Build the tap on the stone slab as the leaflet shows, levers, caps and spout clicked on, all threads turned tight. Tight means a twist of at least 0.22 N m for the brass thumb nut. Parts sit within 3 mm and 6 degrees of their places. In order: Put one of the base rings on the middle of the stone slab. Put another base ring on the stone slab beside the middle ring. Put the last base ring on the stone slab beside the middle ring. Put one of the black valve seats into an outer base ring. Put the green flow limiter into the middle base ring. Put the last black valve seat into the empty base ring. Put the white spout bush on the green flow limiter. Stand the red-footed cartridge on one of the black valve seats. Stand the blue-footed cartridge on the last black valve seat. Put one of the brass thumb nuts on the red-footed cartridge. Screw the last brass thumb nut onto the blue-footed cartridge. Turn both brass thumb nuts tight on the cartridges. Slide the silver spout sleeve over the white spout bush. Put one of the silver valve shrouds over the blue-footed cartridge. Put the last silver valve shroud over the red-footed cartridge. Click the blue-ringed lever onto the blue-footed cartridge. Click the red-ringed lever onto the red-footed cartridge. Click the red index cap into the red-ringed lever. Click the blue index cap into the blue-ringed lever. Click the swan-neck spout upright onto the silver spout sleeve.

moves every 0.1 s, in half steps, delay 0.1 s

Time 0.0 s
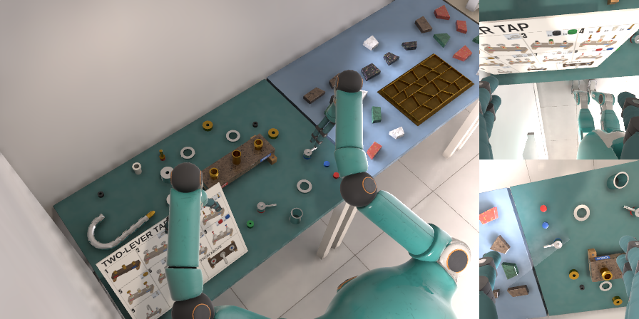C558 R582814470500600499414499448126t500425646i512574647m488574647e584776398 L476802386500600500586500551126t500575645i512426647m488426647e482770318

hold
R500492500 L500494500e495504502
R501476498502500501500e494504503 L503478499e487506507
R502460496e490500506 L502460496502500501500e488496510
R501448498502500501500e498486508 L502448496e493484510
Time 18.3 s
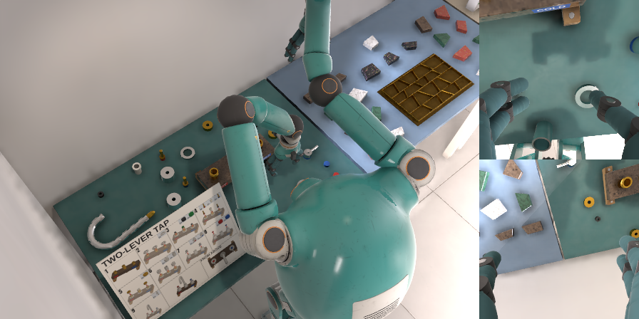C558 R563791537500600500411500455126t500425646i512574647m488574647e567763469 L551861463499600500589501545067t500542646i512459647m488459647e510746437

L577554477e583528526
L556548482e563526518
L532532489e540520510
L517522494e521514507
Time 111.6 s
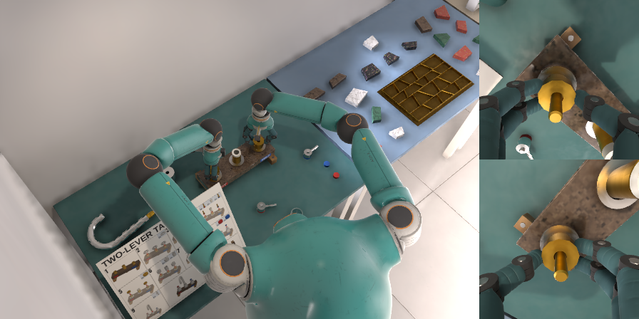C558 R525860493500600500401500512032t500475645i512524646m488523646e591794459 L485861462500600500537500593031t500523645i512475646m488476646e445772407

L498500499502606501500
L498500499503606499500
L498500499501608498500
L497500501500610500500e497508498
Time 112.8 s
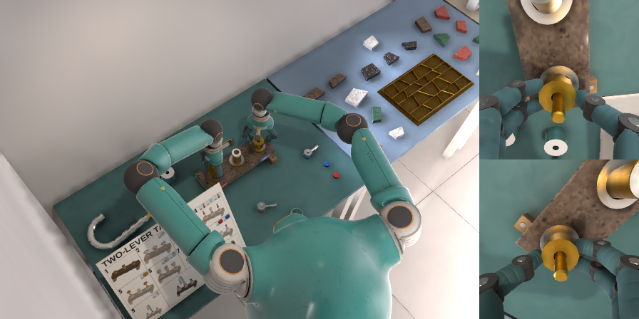C558 R525860493500600500401500512032t500475645i512524646m488523646e591794459 L484861462499600499530500405031t500524645i512476646m488476646e442779406

L501500503500610500500
L501500503500600500500
L502500501501562498500
hold
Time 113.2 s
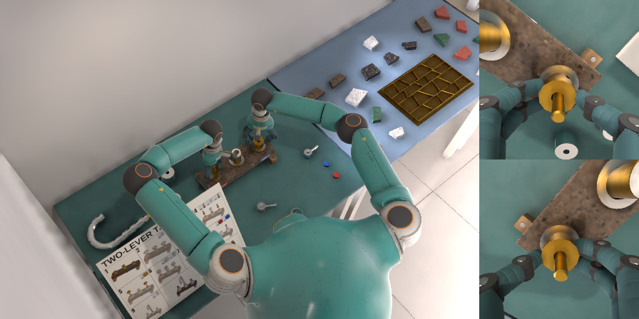C558 R525860493500600500401500512032t500475645i512524646m488523646e591794459 L484861462499600500457499410031t500524645i512476646m488477646e441780406

L502500501500504500500
hold
hold
R500500500500500500500
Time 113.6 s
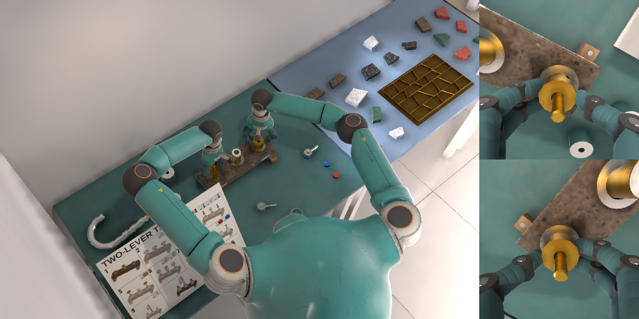C558 R525860493500600500401500512032t500475645i512524646m488523646e591794459 L484861462500600500453499412031t500524645i512476646m488476646e441780406

hold
hold
hold
R500500500500500500500
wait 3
Rt500521492 Li500517495m500516495
R499500497500498500500t500510497i500491498m500492498 Lt500489496i500508498m500508498
R499502494498496499500t500499500i500500501m500501500 L502500501500498500500t500501500i500500501m500500501
R499502494498496499500t500498500i500502500m500502500 Lt500501500i500498500m500498500
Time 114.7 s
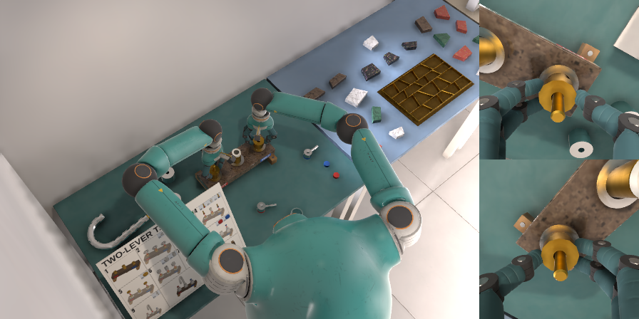C558 R525860493500600500401500511033t500474645i512525646m488523647e591794459 L484861462500600500453500412032t500525645i512476646m488476646e442780406

R500502496498496499500t500498500i500502500m500502500 L502500501500498500500t500502500i500497500m500497500
R502500497500492500500 L502500501500492500500
R500500500500480500500 L500500500500480500500
R499500502500446500500 L500500500500446500500
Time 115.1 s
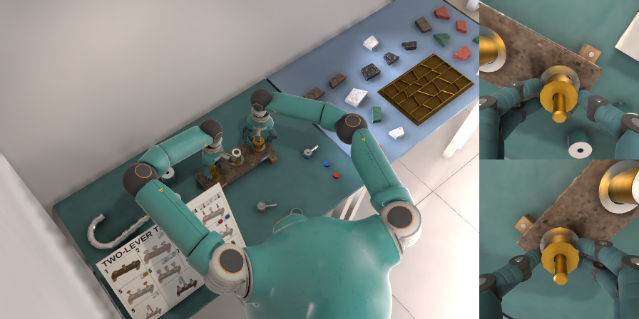C558 R525860492500600500400500505038t500472645i512527647m488527647e591794459 L484861462500600500458500409038t500528645i512473646m488474646e442780406

R499500502500412500500t500501500 L501500498500410500500
R500500500500396500500 L503500499500394500500
R502500501500394500500 L502500501500392500500i500501500e505488503
R499500502500394500500 L500500500500392500500i500501500
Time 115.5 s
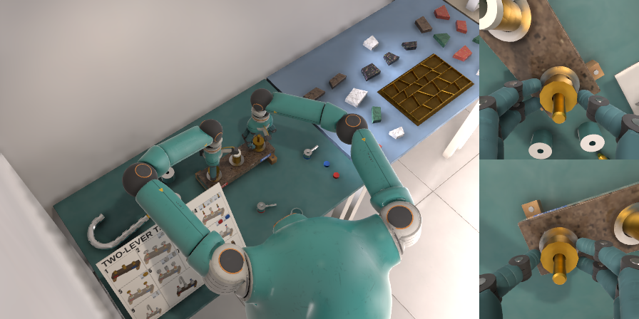C558 R525861492500600500418500443038t500472645i512527647m488526647e591794459 L484861462500600500523500403038t500528645i512472646m488473646e442778406

R499500502501394498500 L500500500499392502500i500501500
R497498501501394498500 L500500500499392502500t500501500i500499500
R498500499498394499500 L501500503500392500500i500499500e506490502
R498500499498394499500 L501500503502392501500
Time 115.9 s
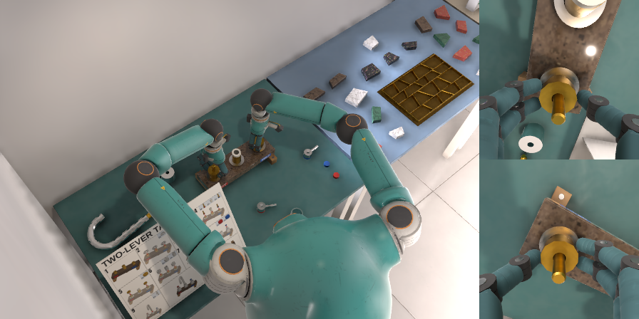C558 R524860493500600500485500401037t500472645i512527647m488526647e591795458 L484861462499600499587500451038t500528645i512473646m488473646e443777407

R498500499500392500500 L500500500502392501500m500499500
R500502500500394500500t500501499 L498502499500392500500
R498500499500394500500 L499498502500392500500e505488503
R498500499500392500500 L499500502500392500500
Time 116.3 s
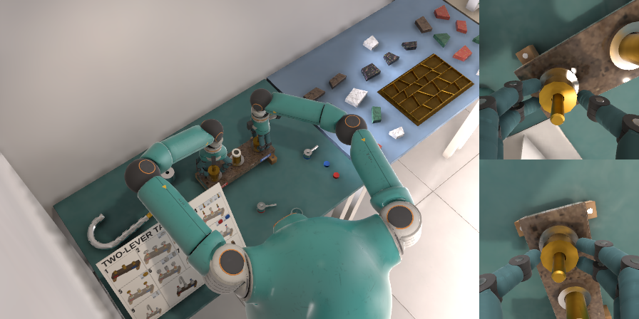C558 R524860492500600500561500421037t500472645i512527647m488526647e591795458 L484861462499600500595501531039t500529645i512472646m488472646e444775407

R501500498500394500500t500501500 L499500502500392500500
R500498500500392500500 L499498502500390500500
R498500499500394500500 L500500500500392500500e508486503
R499502497500394500500 L498500499500392500500
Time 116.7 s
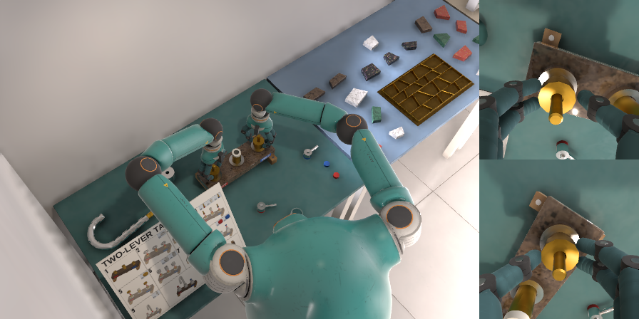C558 R524860492499600500600501491037t500473645i512527647m488526647e591795459 L484861462500600499542501591040t500529645i512472646m488472646e445773407

R501500498500394500500t500499500 L498500499500392500500
R500500500500394500500t500499500 L497500501500392500500
R500500500500394500500 L499500502500392500500e510486504
R500500500500392500500i500499499 L500500500499392502500
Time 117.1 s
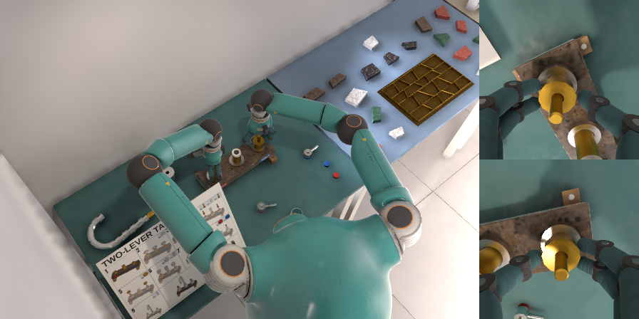C558 R524861492499600500576501565038t500472645i512528647m488526647e591795459 L484861463500600500462500593040t500529645i512472646m488472646e446770407

R501500498500392500500 L498500499499392502500
R501500498500394500500 L498502499500392500500
R500500500501394498500 L498500499500392500500e511482502
R500500500501394498500 L499500497500392500500
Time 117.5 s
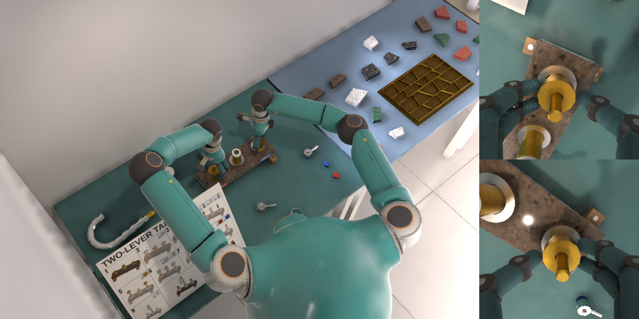C558 R524860492499600500505500600038t500472645i512528646m488527647e592795459 L484861462500600500406500535040t500529645i512472646m488472646e448767408

R502500501498392499500 L501498498502392501500
R502500501498394499500m500498499 L501500498500392500500
R500500500500400500500 L500500500500398500500
R500500500500438500500 L498500499500438500500
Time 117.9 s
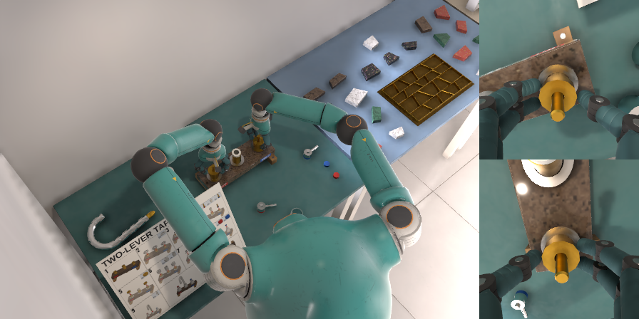C558 R525860492500600499431500572037t500472645i512527646m488527646e591796459 L484861462500600500411500455040t500529645i512472646m488472646e451763408

L500500500500480500500
R500500500500498500500
hold
Rt500502501i500497501m500501500 Lt500496500i500504500m500504500
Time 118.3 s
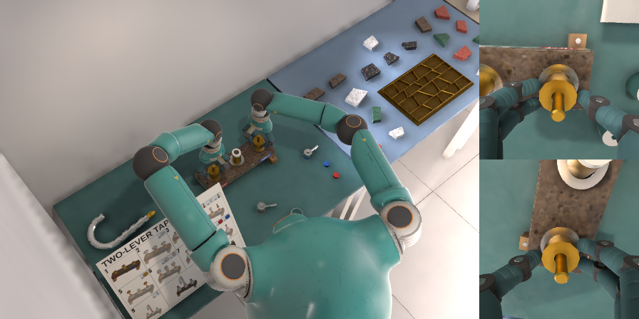C558 R525860492500600499419500559037t500472645i512527646m488526646e591796459 L484861462500600500420500440040t500529645i512472646m488472646e451763408

R501500498500502500500t500503501 L500500500500502500500
R501500498500506500500t500500501i500496501 L500500500500506500500t500496500i500505500m500504500
R500502500500514500500t500503499i500497499m500497500 L498500499500514500500t500501500i500499500m500504500
R500502500500528500500t500512496i500490497m500490498 L498500499500528500500t500499500i500501500m500499500
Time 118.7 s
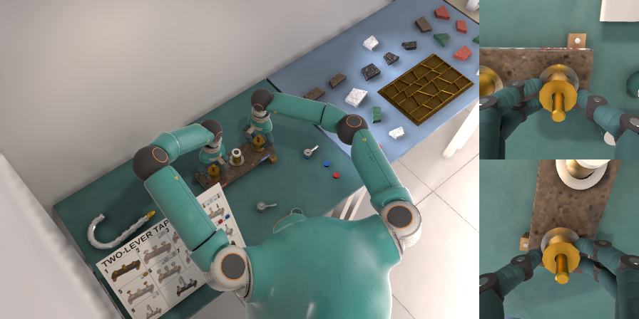C558 R525860492500600499422500563036t500473646i512525647m488527646e591796459 L484861462500600500417500444035t500527645i512474647m488475646e451763408

R500500500500560500500t500521493i500484495m500484496 L500500500500560500500t500491497i500508498m500506498
R500500500500590500500t500522492i500483495m500482495 L500500500500592500500t500483495i500514497m500512497e494510498
R500500500501602498500t500522491i500482494m500481494 L500500500500604500500i500514496m500513496
R502500501501606498500i500482494 L500500500500606500500t500484495
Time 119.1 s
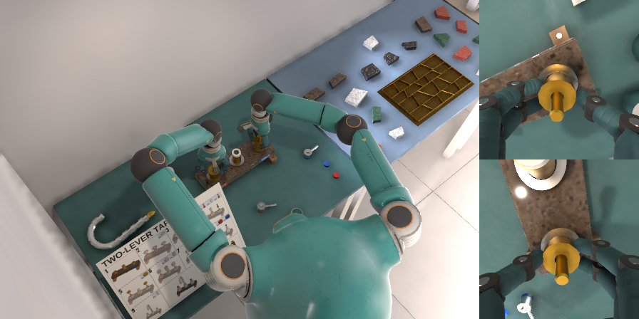C558 R524861492500600500471500596031t500476645i512524646m488526646e591795458 L484861462500600500400500502032t500524645i512475647m488476646e449766408

R502500501500606500500m500481494 L500500500500608500500t500482494i500516496m500515496
R503500499500606500500 L500500500500608500500t500484494i500515496m500514496
R503500499500606500500 L500500500502608501500t500481493i500516495m500516495e494510498
R503500499500606500500 L500500500502608501500t500479492i500518494m500518494
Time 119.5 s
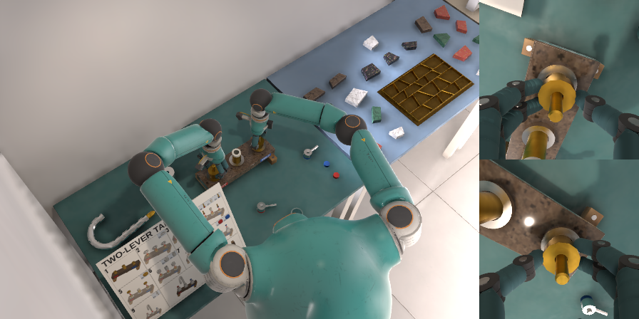C558 R524861492500600500549500587031t500476645i512524646m488526646e591795458 L484861463500600500433500574032t500524645i512475647m488476646e447769407

R504500498500606500500 L500500500499606502500t500478491i500519493
R502500497498606499500 L500500500499606502500i500519494
R502500497498606499500 L498500499502608501500
R502500497498606499500 L498500499503608499500e494508498
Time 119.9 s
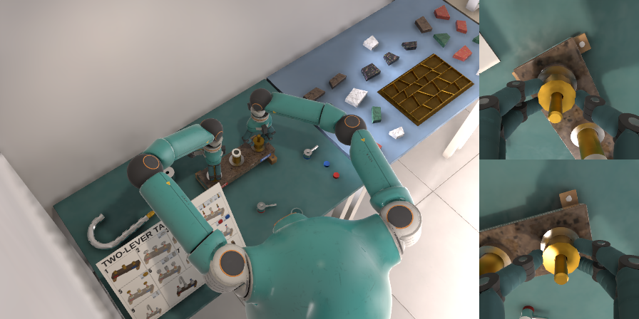C558 R524861493500600500597500525031t500476645i512524646m488526646e590795458 L484861462500600500508500600031t500524645i512475646m488476646e445772407

R500500496500606500500 L498500499500608500500
R500500496500608500500 L498498499500608500500
R500500496500606500500 L497500501500608500500
R499500494500606500500 L497500501502608501500e497506498
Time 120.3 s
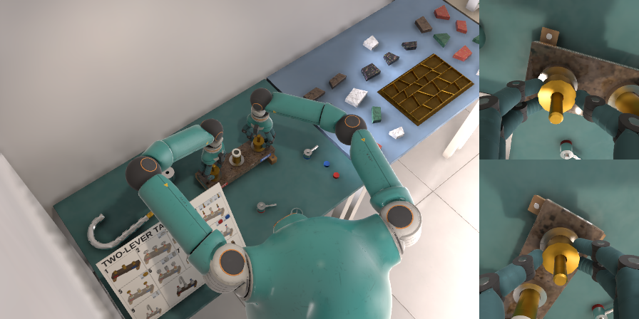C558 R524861493500600500585500447031t500476645i512523646m488525646e590795458 L485861462500600499578501562031t500524645i512475646m488476646e444775407

R499500494499606502500 L499500502503608499500
R498500496499606502500 L499500502501608498500
R498500496498606499500 L499498502500608500500
R496500495500604500500 L499500502500608500500e498504499
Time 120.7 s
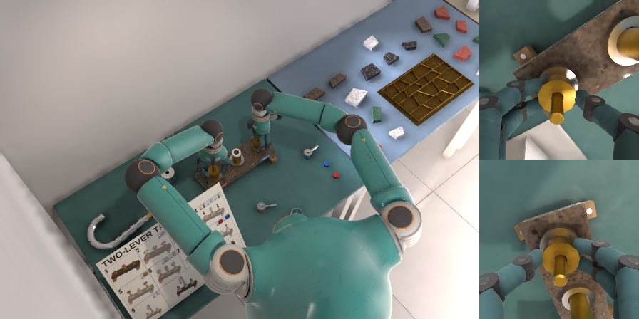C558 R525861493500600500521500402031t500476645i512523646m488525646e590795458 L485861462499600499599500486031t500524645i512475646m488476646e443777407

R498500496500606500500 L498500503501608498500
R497500498499606502500 L498498503501608498500
R497500498500606500500 L499498502501608498500
R497500498502606501500 L501500503501608498500e497502498
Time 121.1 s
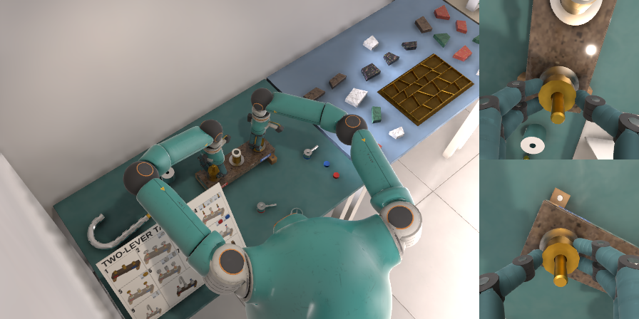C558 R525861492500600499444499417031t500476645i512523646m488525646e591795458 L484861461500600499557500418031t500524645i512475646m488476646e442779406

R497500498502606501500 L501500503500608500500
R497498501500606500500 L501498503502608501500
R497500501500606500500 L501500503501608498500
R497500501502600501500 L501500503501602498500
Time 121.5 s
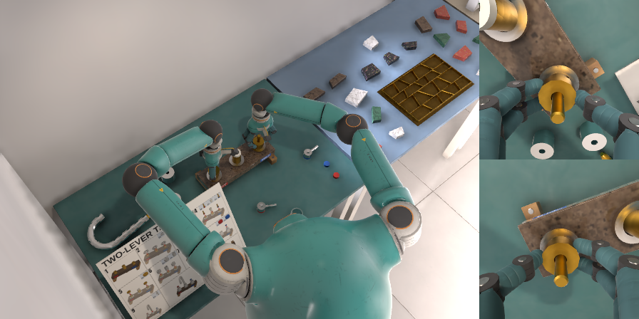C558 R525861492500600499401500483031t500476645i512523646m488525646e591795459 L484861462500600500480500402031t500524645i512475646m488476646e441780405

R499498502502564501500 L502500504500564500500e502498501
R499498502500522500500 L503498502500522500500
L503498502500504500500
hold
